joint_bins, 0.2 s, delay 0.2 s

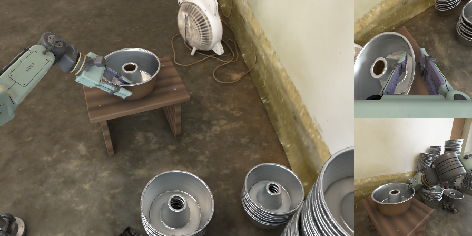R joints -93 13 14 69 -53 -73 -66, 479 475 293, 76 6 -65, -23 -91 -35, 28. Torso joints 464. Camera 596 -283 960, 4 68 -73, 100 -6 0

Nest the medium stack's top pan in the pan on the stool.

127 125 127 137 130 123 124 59 128
